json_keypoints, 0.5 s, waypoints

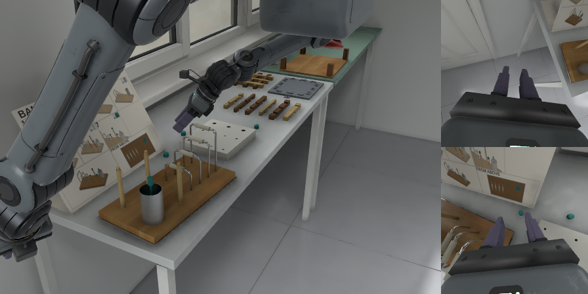R 430 -88 926, 58 29 -76, 45 -89 0, 44. L 341 575 977, 58 -27 -77, -42 -91 0, 25. Base. Camera -256 928 1483, 42 -78 -46, -88 -47 0
{"right": {"points": [360.3, -122.5, 1016.9, 415.5, -58.9, 925.6, 444.2, -116.1, 925.6]}, "left": {"points": [270.5, 606.8, 1069.2, 331.2, 554.2, 977.2, 350.0, 595.0, 977.3]}, "base": [0.0, 0.0, 0.000]}

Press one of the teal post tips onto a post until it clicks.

{"right": {"points": [385.2, -121.2, 945.6, 445.5, -61.7, 854.8, 470.2, -120.7, 855.1]}, "left": {"points": [270.7, 607.3, 1069.6, 331.2, 554.4, 977.7, 350.3, 595.8, 977.7]}}
